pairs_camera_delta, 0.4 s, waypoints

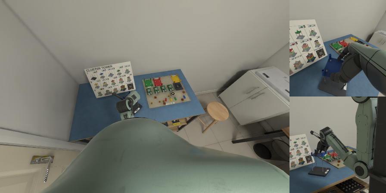R -124 10 812, -34 19 92, 70 -60 38, 39, tips 20 18 149, 19 99 150, 8 54 76, -14 51 68. Base. Camera 870, 0 -53 -85

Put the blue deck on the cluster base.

position x=-1 y=+17 z=+27 rotation rx=+0.1 ry=+1.4 rz=+2.3 grip=-15 thumb thumb_x=+1 thumb_y=+16 thumb_z=-2 index index_x=+1 index_y=-15 index_z=-1 middle middle_x=+0 middle_y=+0 middle_z=+0 ring ring_x=+0 ring_y=+0 ring_z=+0 | base forward=+0 left=+0 turn_left=+0.0
